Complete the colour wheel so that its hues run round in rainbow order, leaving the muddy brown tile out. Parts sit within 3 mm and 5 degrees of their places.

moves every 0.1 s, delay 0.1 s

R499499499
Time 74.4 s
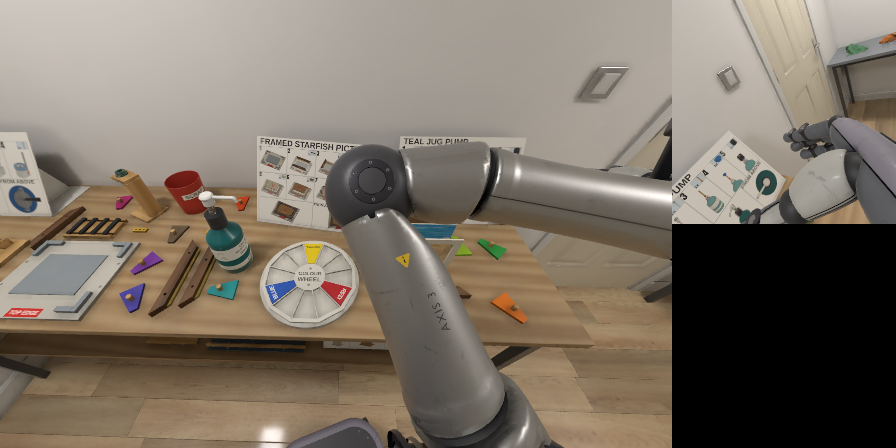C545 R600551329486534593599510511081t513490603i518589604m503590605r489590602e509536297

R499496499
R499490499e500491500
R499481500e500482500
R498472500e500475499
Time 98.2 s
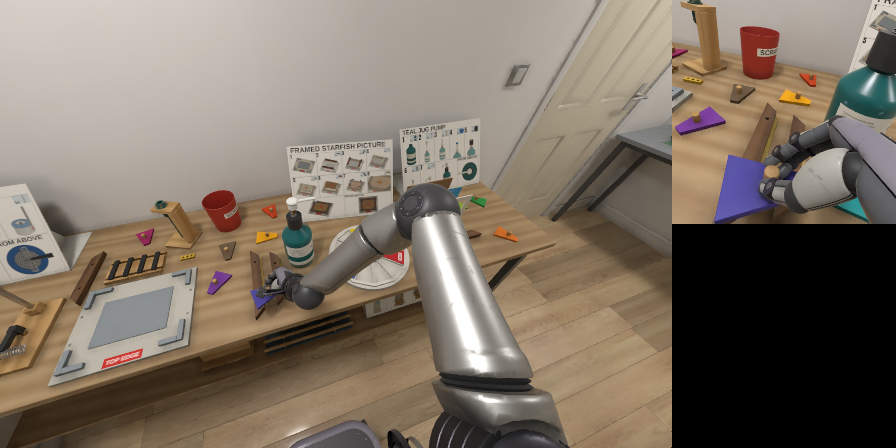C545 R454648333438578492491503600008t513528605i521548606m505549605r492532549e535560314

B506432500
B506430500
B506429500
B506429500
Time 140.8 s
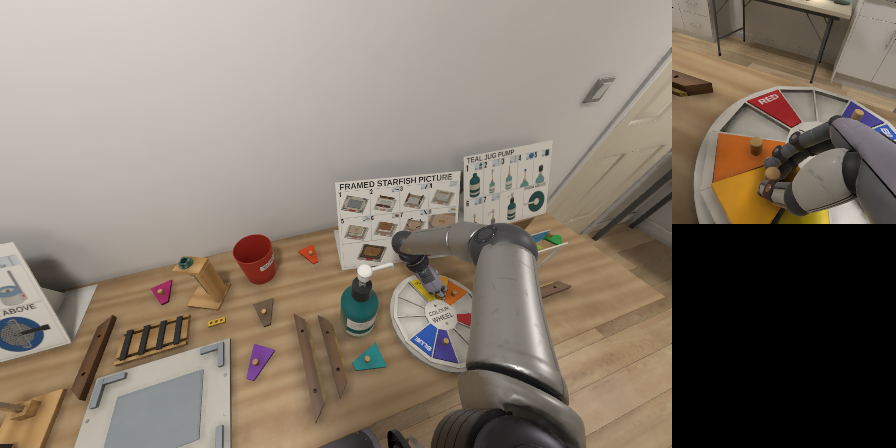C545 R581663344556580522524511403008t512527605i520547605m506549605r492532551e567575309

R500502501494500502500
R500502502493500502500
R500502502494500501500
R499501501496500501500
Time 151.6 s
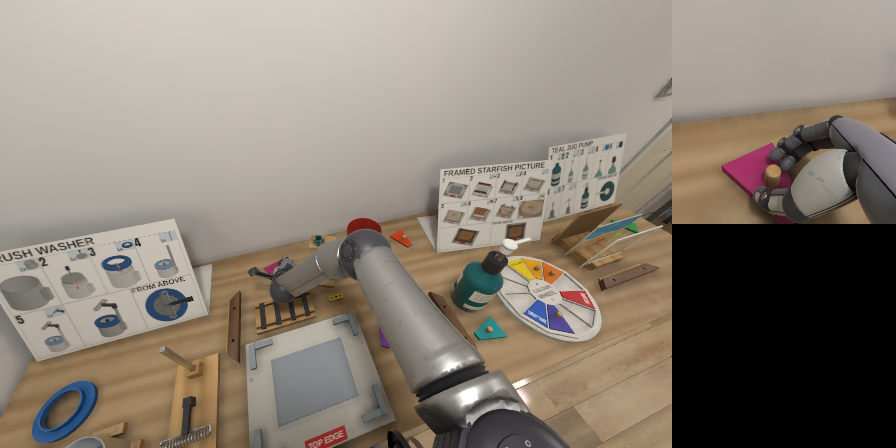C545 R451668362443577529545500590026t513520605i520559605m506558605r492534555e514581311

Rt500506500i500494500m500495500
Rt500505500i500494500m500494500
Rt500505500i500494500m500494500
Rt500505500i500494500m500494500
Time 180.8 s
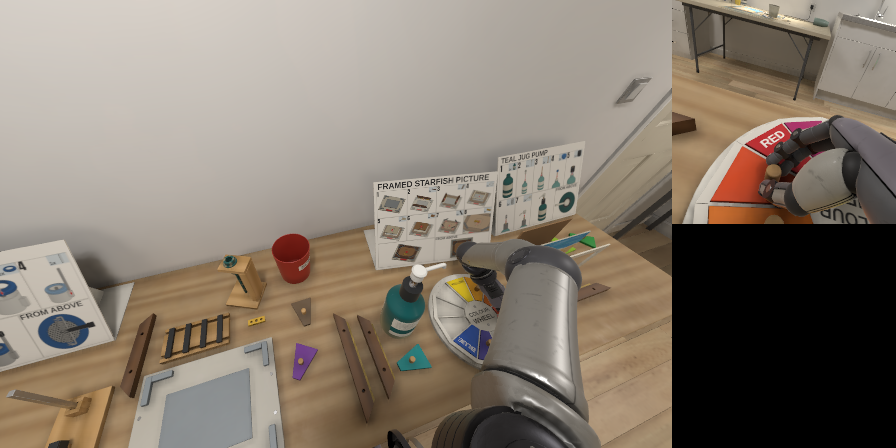C545 R626665331559581507514499401013t512527604i520552605m505553605r492531549e580579301

Rm500502500r500501503
Rt501498500r500501504
R499494499i500501500
R499486499t501499500r500501503
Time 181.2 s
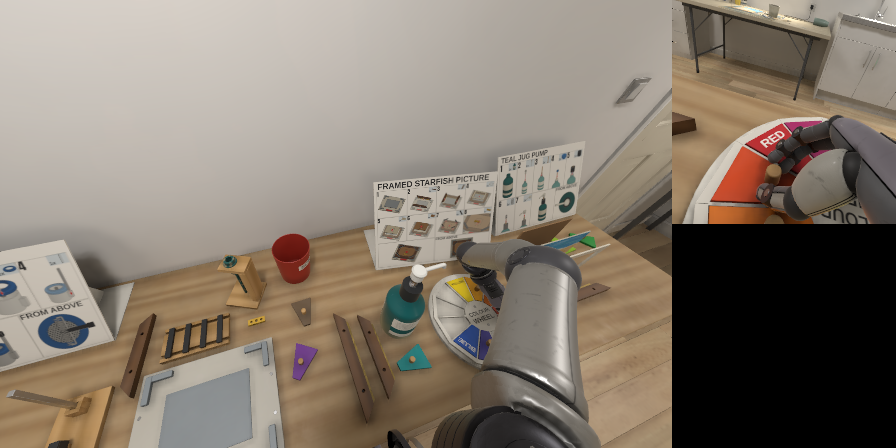C545 R625665331559581507514499401019t512523604i520555605m505556605r492532552e580579301

R496474501500498500500r500501503
R491464506500496500500m500501500r500501502
R480458514500492500500
R466456523500486500500
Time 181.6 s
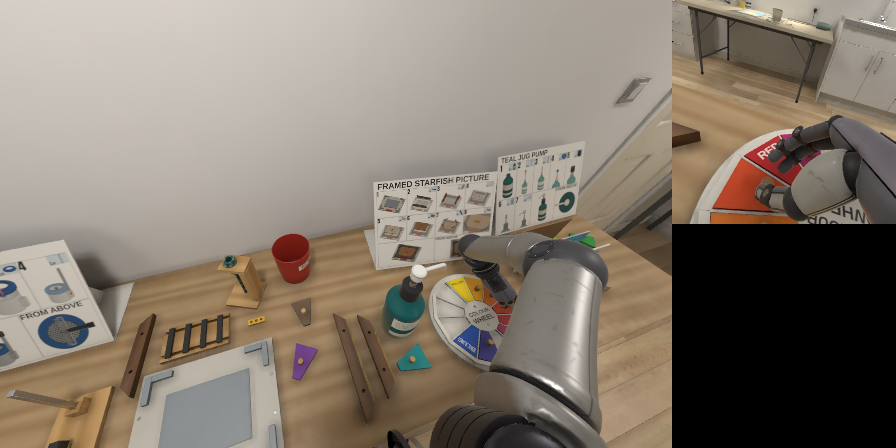C545 R624656332558581509517499401020t513523604i520556605m505556605r492533555e583573299

R454459531500480499500
R446465535500477499500
R442472534500475499500
R440477533500474500500
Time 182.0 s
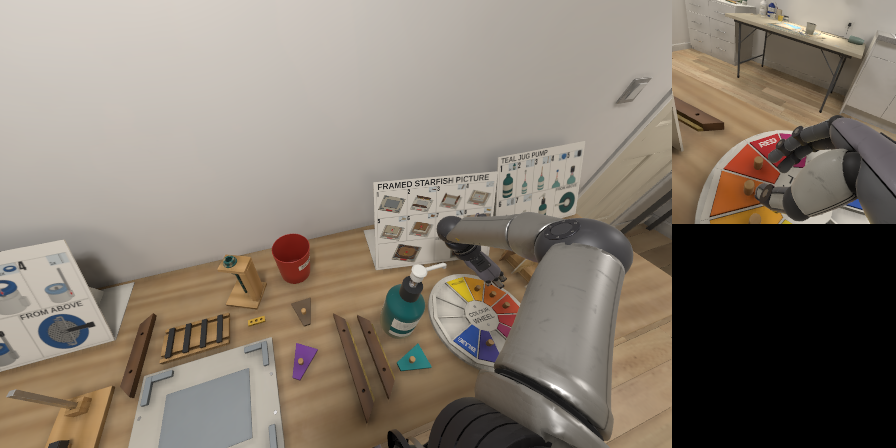C545 R608642344555580523540499408021t513523604i520556605m505557605r492533555e581562298

R439480530500473500500
R437483527501472499500
R436486523502471499500
R436488519502471499500
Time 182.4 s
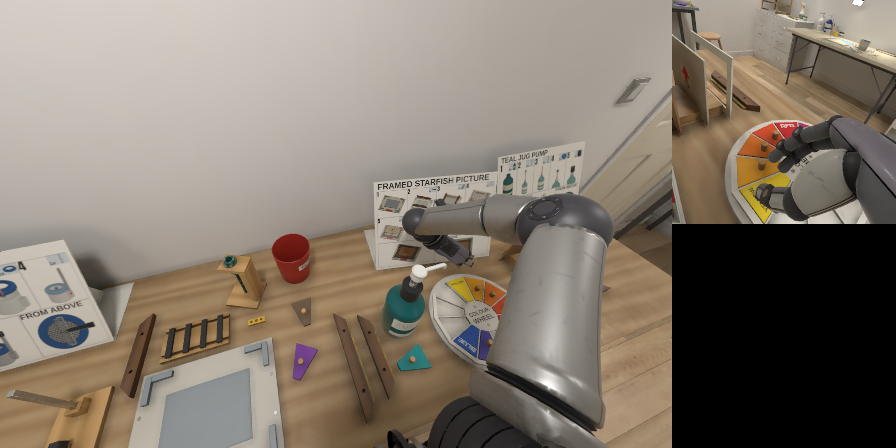C545 R585636355545580540568499427021t513523604i520556605m505557605r492533555e573555302

R436489515502471499500
R437491511501471499500
R436493507501470500500
R436495503501470500500
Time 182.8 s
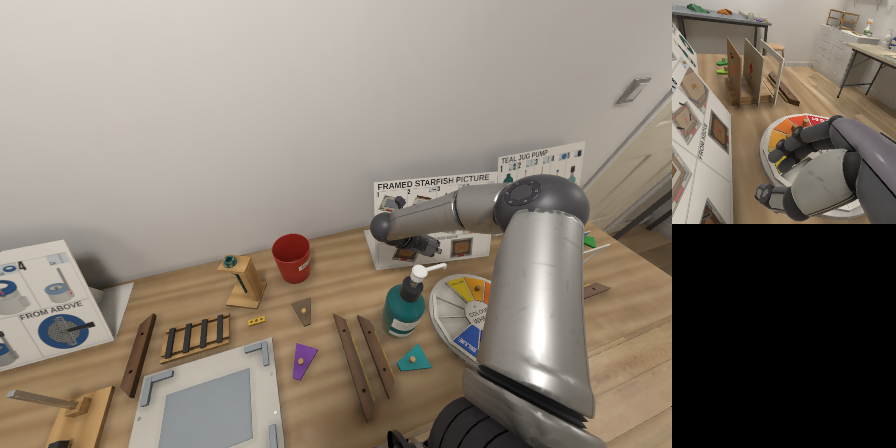C545 R562632361528578555590499456021t513523604i520556605m505557605r492533555e564550305

R435496498501469500500
R435497493501469500500
R436499488501469500500
R436501484500469501500
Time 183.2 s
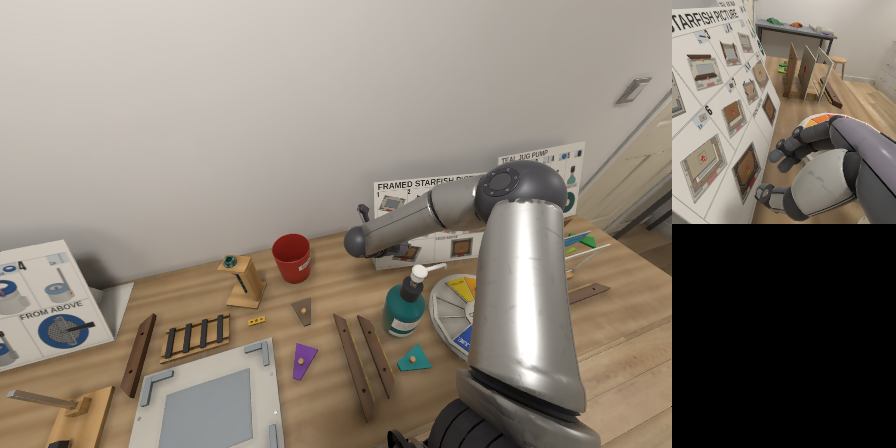C545 R539631360506578563600499492021t513523604i520556605m505557605r492533555e556546306

R437502480500469501500
R438504476499470501500
R439505471499470500500
R440507467499470500500e476500503
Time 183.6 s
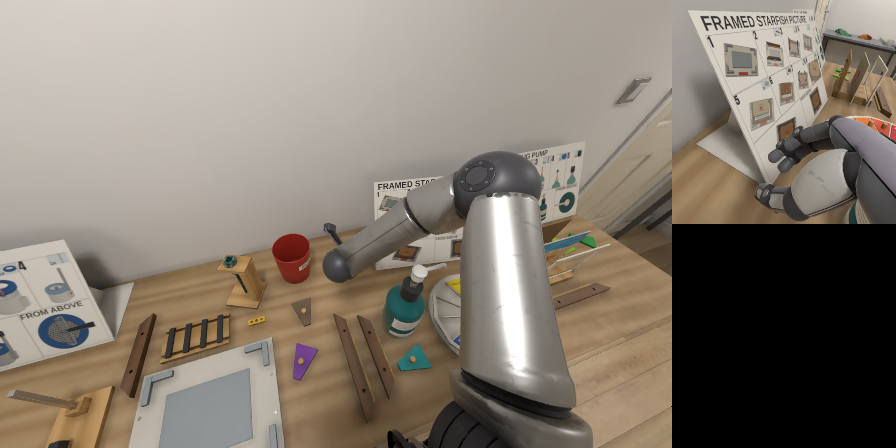C545 R516632353482578560596500530021t513523604i520556605m505557605r492533555e548543307

R441509463499471500500e474504504
R443511460499472499500
R445514458499472499500
R446517456499473500500
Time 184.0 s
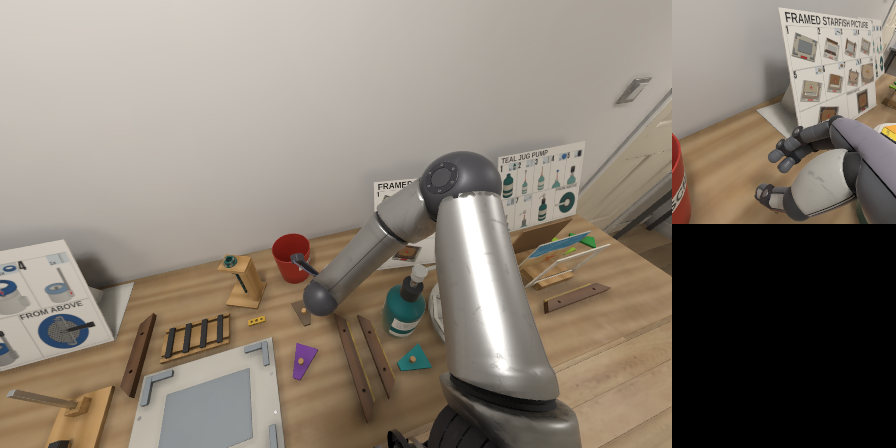C545 R494636340463579549579499561021t513523604i520556605m505557605r492533555e538544309

R449522455499474501500
R453528454500476501500
R462531460500480500500
R474532472500487500500
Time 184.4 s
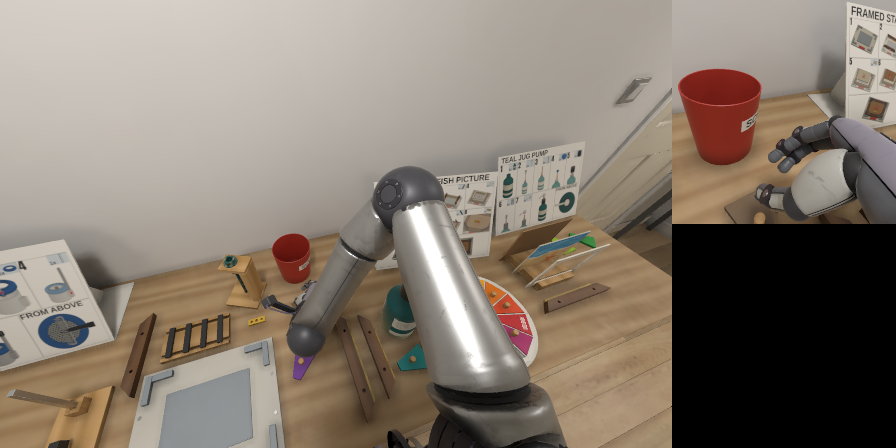C545 R476644324450579535556500583021t513523604i520556605m505557605r492533555e524550310

R485525484500493500500
R494515493
hold
hold
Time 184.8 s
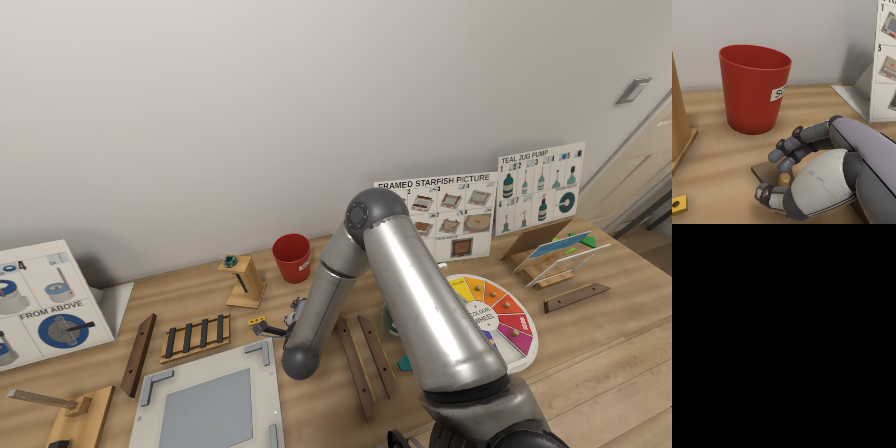C545 R471652318447579530549499587021t513523604i520556605m505557605r492533555e515559310

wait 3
R500500499
hold
hold
B498498500
B490492500
R501499499 B480483500
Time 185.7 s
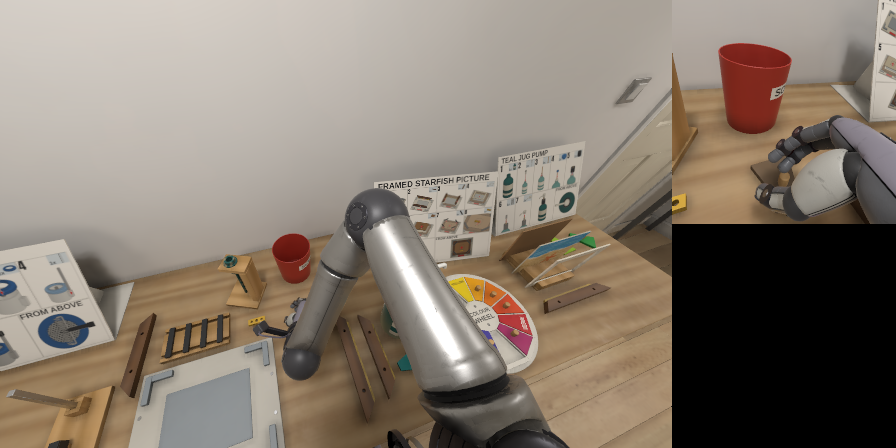C545 R471653318447579530549500587021t513523604i520556605m505557605r492533555e516559310

B470475500
B463469500
B457464500
B453461500
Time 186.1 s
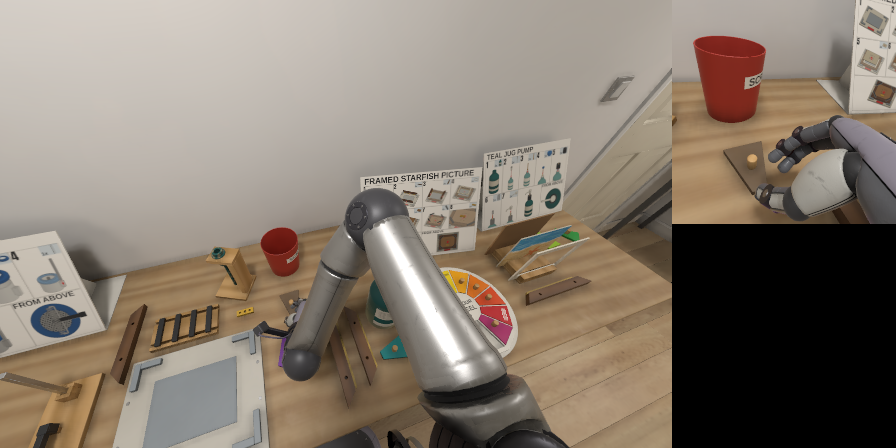C545 R472653318447579530549500587021t513523604i520556605m505557605r492533555e516559310

B452460500
B455461500
B459465500
B465471500
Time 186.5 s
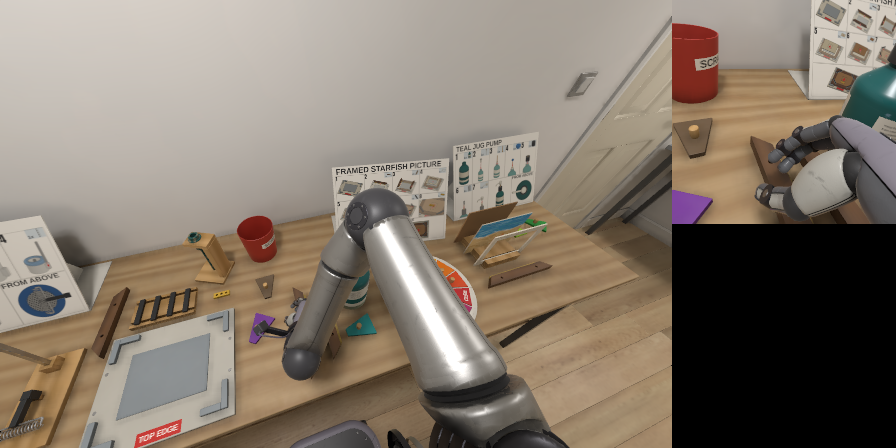C545 R471652318447579530549499587021t513523604i520556605m505557605r492533555e515559311

R498501500500499500500 B474478500
R497500500 B484487500
hold
R497501502
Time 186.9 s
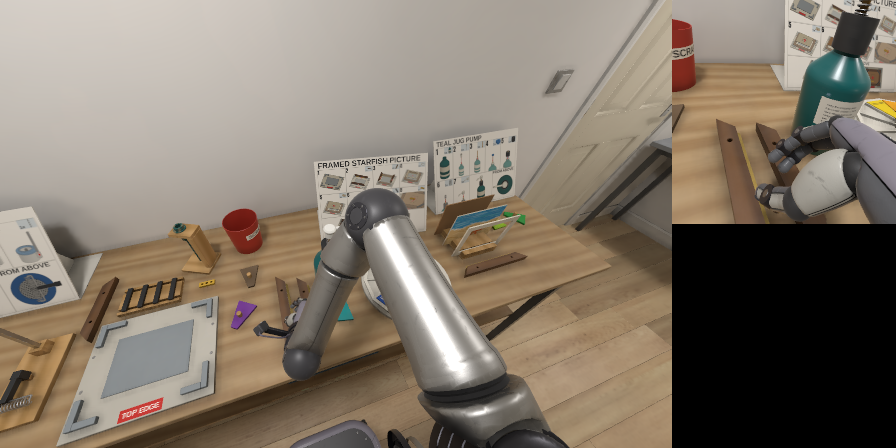C545 R471652318446579530548500588021t513523604i520556605m505557605r492533555e514559311

hold
hold
hold
hold
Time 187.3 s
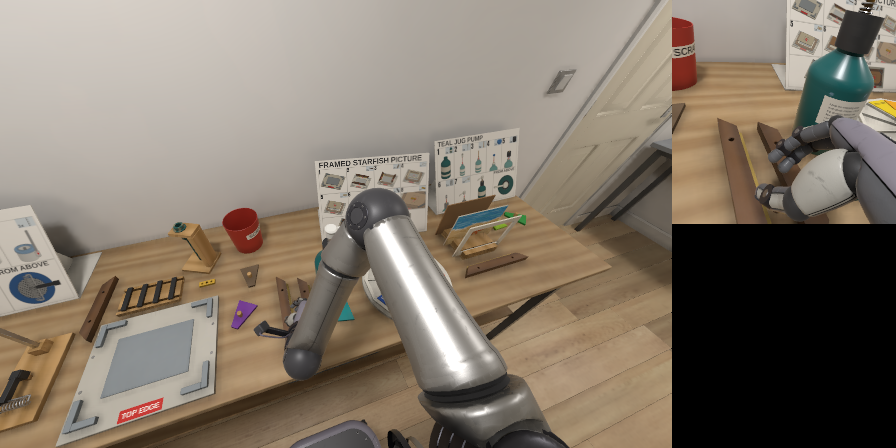C545 R472653318446579530548500588021t513523604i520556605m505557605r492533555e516559310

hold
hold
R494499502500494500500
R489499504500486500500
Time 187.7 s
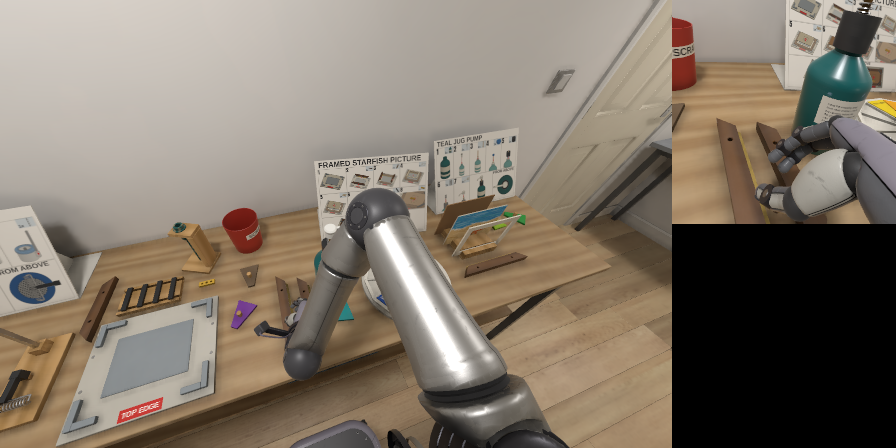C545 R472653318446579530548500588021t513523604i520556605m505557605r492533555e516559310

R480498508500476500500
R474498511500469501500
R469497513500464501500
R467498514500462501500
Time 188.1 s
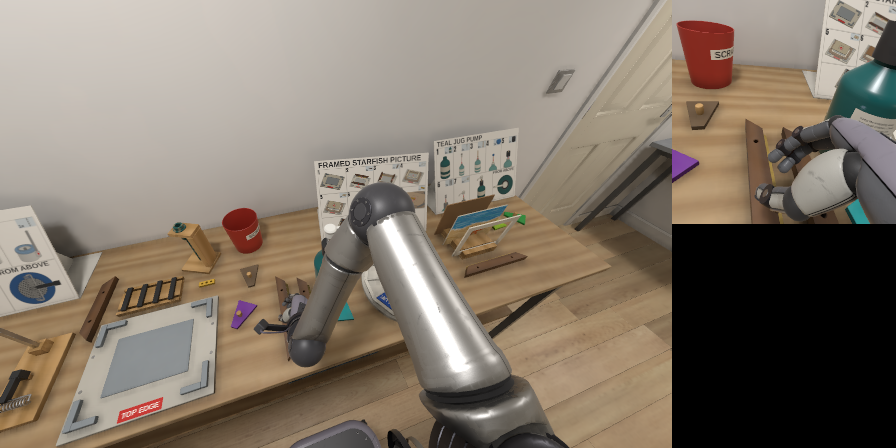C545 R465652320440579516525500597021t513523604i520556605m505557605r492533555e517556310

R465498513500461500500
R465500513500461500500
R465501513500461501500
R467503513500462501500
